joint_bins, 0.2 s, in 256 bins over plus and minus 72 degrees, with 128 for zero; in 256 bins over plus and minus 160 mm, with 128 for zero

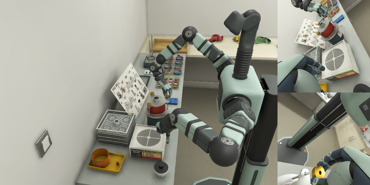R joints 132 22 9 96 5 -69 -152, 420 -228 247, 0 1 -100, -80 59 0, 20, tips 13 22 104, 19 55 105, 6 55 105, -9 36 47. L joints 132 72 56 132 48 -13 -85, 389 198 293, 0 0 -100, -49 87 0, 41, tips 13 -2 104, 12 -76 106, 5 -37 63, -8 -34 56. Torso joints 817. Base. Camera 303 1048 1118, 19 -81 -55, -98 -20 -5

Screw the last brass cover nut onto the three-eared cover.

128 124 125 128 126 126 121 16 127 126 129 128 129 128 127 129 129 128 128 128 128 128 128 128 128 128 128 130 128 128 128 128 128 128 128 128 128 128 128 128 128 128 128 128
